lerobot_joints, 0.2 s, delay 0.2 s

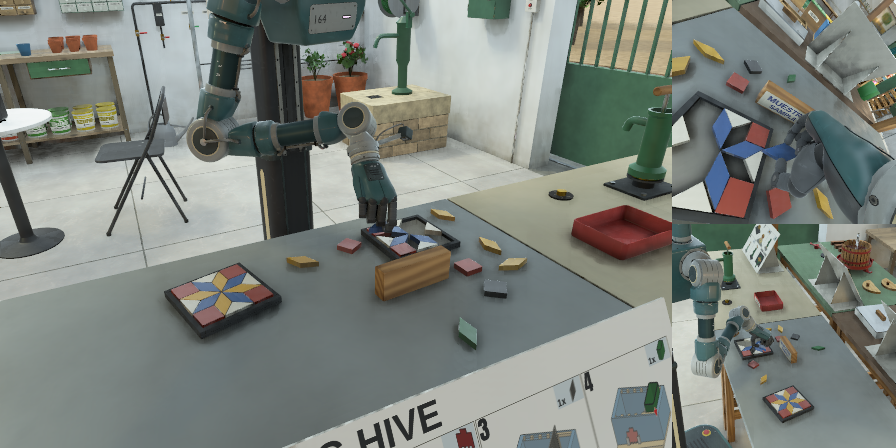R joints -13 16 -33 120 153 83 -120, 355 -89 861, -1 -2 -100, 91 -41 0, 13, tips 17 27 107, 17 65 108, 6 45 63, -10 42 56, -22 42 51. Torso joints 843. Base. Camera 956 -732 1312, -68 59 -45, 67 75 -3
{"j1.pos": -13.3, "j2.pos": 15.6, "j3.pos": -33.3, "j4.pos": 120.3, "j5.pos": 152.8, "j6.pos": 82.9, "j7.pos": -120.3, "grip.pos": 13, "thumb_x.pos": 17.3, "thumb_y.pos": 27.2, "thumb_z.pos": 107.0, "index_x.pos": 17.5, "index_y.pos": 65.0, "index_z.pos": 107.8, "middle_x.pos": 6.4, "middle_y.pos": 44.9, "middle_z.pos": 62.8, "ring_x.pos": -9.7, "ring_y.pos": 42.1, "ring_z.pos": 56.4, "little_x.pos": -22.0, "little_y.pos": 41.6, "little_z.pos": 51.4, "t1.pos": 842.9, "forward.pos": 0.0, "left.pos": 0.0, "turn_left.pos": 0.0}

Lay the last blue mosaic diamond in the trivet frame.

{"j1.pos": -9.2, "j2.pos": 6.1, "j3.pos": -43.6, "j4.pos": 110.7, "j5.pos": 145.4, "j6.pos": 83.1, "j7.pos": -119.4, "grip.pos": 0, "thumb_x.pos": 17.3, "thumb_y.pos": 31.3, "thumb_z.pos": 105.2, "index_x.pos": 18.5, "index_y.pos": 60.4, "index_z.pos": 106.0, "middle_x.pos": 6.4, "middle_y.pos": 45.0, "middle_z.pos": 62.7, "ring_x.pos": -9.9, "ring_y.pos": 41.4, "ring_z.pos": 56.5, "little_x.pos": -21.3, "little_y.pos": 40.8, "little_z.pos": 52.2, "t1.pos": 842.9, "forward.pos": 0.0, "left.pos": -0.1, "turn_left.pos": 0.0}
